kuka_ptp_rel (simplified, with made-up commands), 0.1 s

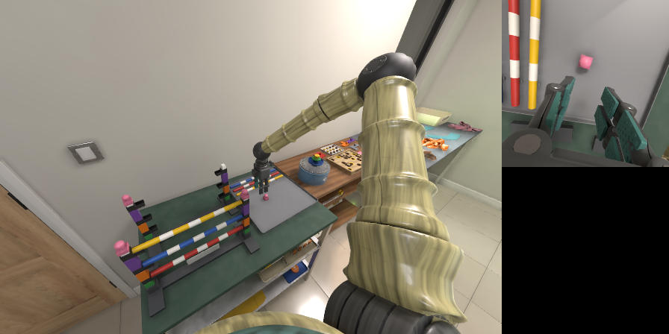R joints 137 43 11 106 -62 -46 -57, 690 -443 126, 0 -2 -100, -100 8 0, 42. Torso joints 678. Base. Camera 126 -46 744, 71 -42 -57, -51 -86 0

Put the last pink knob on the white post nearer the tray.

PTP_REL {A1 -0.91, A2 1.11, A3 -0.40, A4 -1.28, A5 0.31, A6 0.80, A7 -1.77}
